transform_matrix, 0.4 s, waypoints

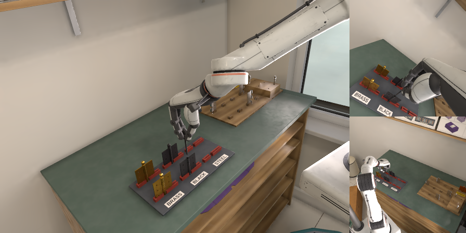R 438 448 196, 10 2 -99, 97 23 10, 0, tips 23 54 176, 34 75 178, 9 75 178, -14 61 79, -31 60 72. Base. Camera -154 782 671, 76 -39 -51, -51 -85 -11
matrix: -0.232 0.967 0.102 0.438 0.973 0.232 0.018 0.448 -0.007 0.103 -0.995 0.196; gripper: 0.000; thumb: 0.023 0.054 0.176; index: 0.034 0.075 0.178; middle: 0.009 0.075 0.178; ring: -0.014 0.061 0.079; little: -0.031 0.060 0.072
base: 0.000 0.000 0.000

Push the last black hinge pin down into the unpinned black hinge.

matrix: -0.233 0.967 0.102 0.439 0.973 0.232 0.018 0.446 -0.007 0.104 -0.995 0.196; thumb: 0.023 0.064 0.174; index: 0.032 0.069 0.176; middle: 0.008 0.069 0.175
